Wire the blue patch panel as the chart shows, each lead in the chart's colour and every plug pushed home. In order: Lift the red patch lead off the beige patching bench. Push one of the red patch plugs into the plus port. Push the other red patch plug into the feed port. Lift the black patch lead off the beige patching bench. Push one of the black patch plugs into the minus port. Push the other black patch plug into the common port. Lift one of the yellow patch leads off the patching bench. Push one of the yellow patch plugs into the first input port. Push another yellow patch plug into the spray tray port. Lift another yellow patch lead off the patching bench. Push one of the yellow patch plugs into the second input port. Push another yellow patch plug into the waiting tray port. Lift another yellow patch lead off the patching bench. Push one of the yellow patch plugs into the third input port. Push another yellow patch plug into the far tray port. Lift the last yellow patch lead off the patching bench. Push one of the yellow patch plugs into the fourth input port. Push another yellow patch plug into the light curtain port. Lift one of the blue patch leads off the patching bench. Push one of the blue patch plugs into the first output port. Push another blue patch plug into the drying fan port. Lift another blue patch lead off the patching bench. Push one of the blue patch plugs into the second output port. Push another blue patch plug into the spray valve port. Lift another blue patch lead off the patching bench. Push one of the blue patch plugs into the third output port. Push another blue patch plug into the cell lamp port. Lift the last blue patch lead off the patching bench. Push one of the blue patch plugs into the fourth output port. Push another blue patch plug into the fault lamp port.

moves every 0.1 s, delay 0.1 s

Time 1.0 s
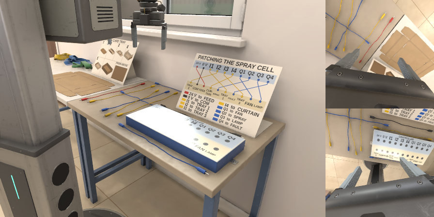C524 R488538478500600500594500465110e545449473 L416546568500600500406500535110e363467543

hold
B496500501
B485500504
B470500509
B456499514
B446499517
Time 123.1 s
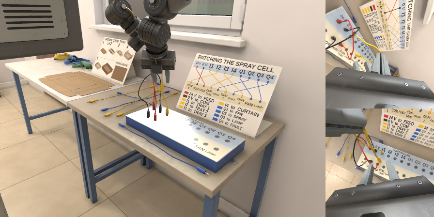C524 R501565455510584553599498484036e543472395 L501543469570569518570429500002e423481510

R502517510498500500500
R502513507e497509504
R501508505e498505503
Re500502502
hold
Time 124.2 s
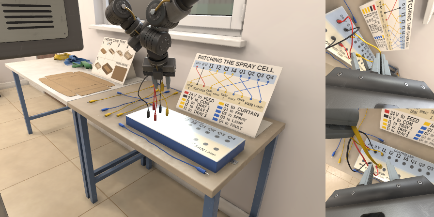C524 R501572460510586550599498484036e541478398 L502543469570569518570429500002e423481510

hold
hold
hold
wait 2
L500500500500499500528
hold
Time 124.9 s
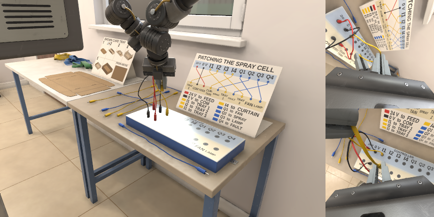C524 R501572460510586550599498484010e541478398 L501543469570569518570429500002e423481510

hold
hold
hold
hold
hold
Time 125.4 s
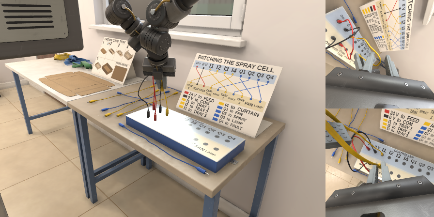C524 R501572460510586550599498484010e541478398 L502543469570569519570429501030e423480510

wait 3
L499500499
hold
L499499499
hold
hold
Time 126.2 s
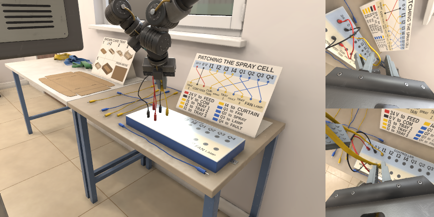C524 R501572460510586550599498484010e541478398 L501543469570569519570429501030e423480509

hold
R497501495500499500500 L499499499500503501500
R493502488501498500500 L498498499500506501500
R487503478501496500500 L496496498501509501500
R483505470502494501500e509508489 L494494497502513500500
R481508462503491501500e514513482 L493492497502517501500
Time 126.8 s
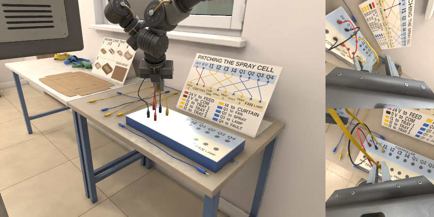C524 R498573454508585552599498488010e542479397 L500542468570570513571430494030e420481511

R482512457503488501500 L493492499502519501500
R488517457503486501500 L495489501502520501500e471496511
R497524458503484502500 L496486505503520501500
R509529462503483502500 L497482508504520500500
R518527472505483501500 L495486506503520501500
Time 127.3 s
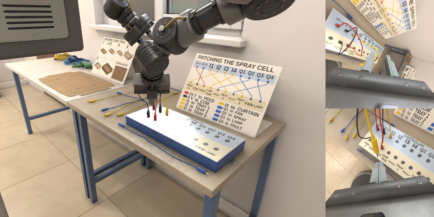C524 R493582433492581558599501513000e555497370 L497538469568572490565433465030e405480518

R525524484506484501500 L496492506502518501500
R527522494505486501500e505517450 L496494507502516501500
R528520504503490501500 L497496506501512501500
R527518510502493501500 L499498503501508501500
R526515517502496500500 L500499501
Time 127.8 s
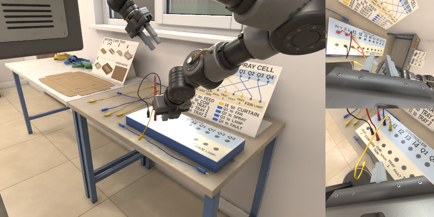C524 R506593431478577560594500534000e558504349 L495535471563574476556436447030e399478520

R525512520 L499500500500501500500
R521509520 L499500500
R516507517
R511505511
R507503506
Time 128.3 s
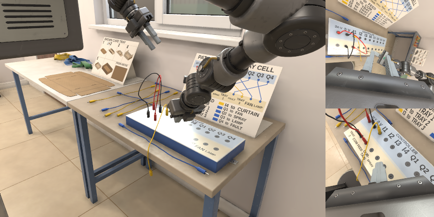C524 R516597439477577560594500535000e557506353 L495535471562574475555436447030e399478520

hold
R500500501
hold
hold
R500500500
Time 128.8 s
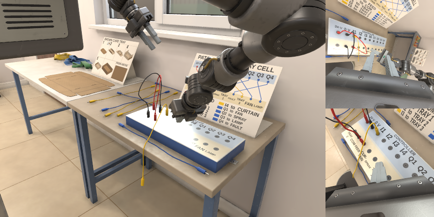C524 R517598440478577560594500535000e557506354 L495535471562574475555436447030e399478520

hold
hold
hold
hold
hold
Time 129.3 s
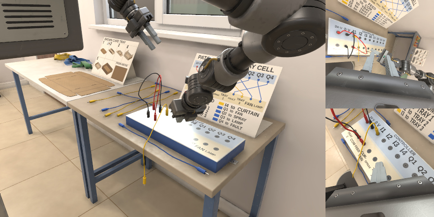C524 R517598440478577560594500535000e557506354 L495535471562574475555436447030e399478520

hold
hold
hold
hold
hold
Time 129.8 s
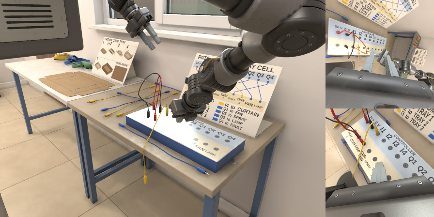C524 R517598440478577560594500535000e557506354 L495535471562574475555436447030e399478520

hold
hold
hold
R498497495500501500500e502496498
R495495489500504500514
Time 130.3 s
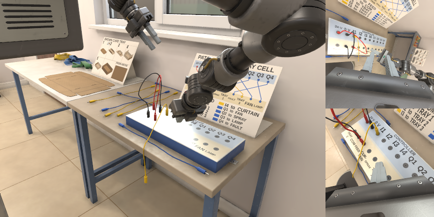C524 R517598440478577560594500535000e557506354 L495535471562574475555436447030e399478520

R490492480500507500506
R483491474500510500510
R475493468500513500500
R467498466500515500517e494521479
R461504466500516500500e488532481
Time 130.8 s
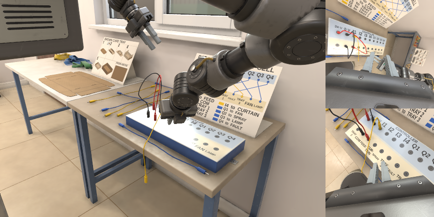C524 R508594428488577563598500519016e557507346 L495535471562574475555436447030e399478520

R459508469501516500508e480545482
R460513473501515500500e471556479
R463516476500515500506
R467522480500516500500
R469531483500517500500 L500500500
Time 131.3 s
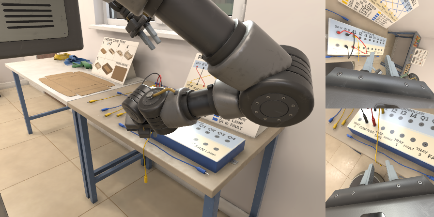C524 R487601413506577564599501489033e540537333 L495535471562574475555436447030e399478520

R475539488500518499500
R482545496501518499500e438548501
R489550503501517499500e451534509
R495551508501515499506e462524512
R500547510500512499500e471516511
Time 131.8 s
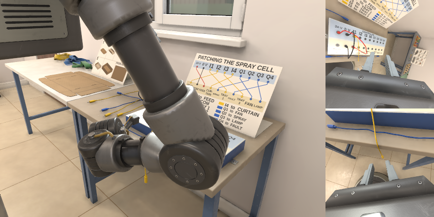C524 R479621410523577560593500463033e516558332 L495535471562574475555436447030e399478520

R502544510500509499500e477511511
R504537509500506500497e484507509
R505530508500504500500
R505521507
R503513505
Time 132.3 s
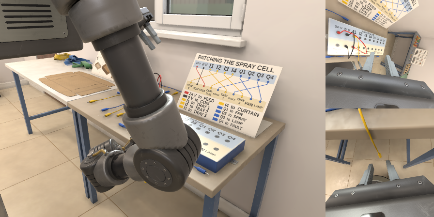C524 R480641415532576556587500451036e504564337 L495535471562574475555436447030e399478520

R503507502
R501502500500500501500
R500500500
hold
hold
R502502503
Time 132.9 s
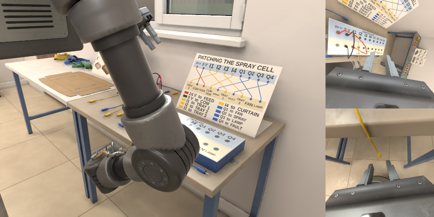C524 R481643416531577556587500451036e504564337 L495535471562574475555436447030e399478520

R503505505
R505509509501500500500
R506513512
R507516515501500500500
R508517516
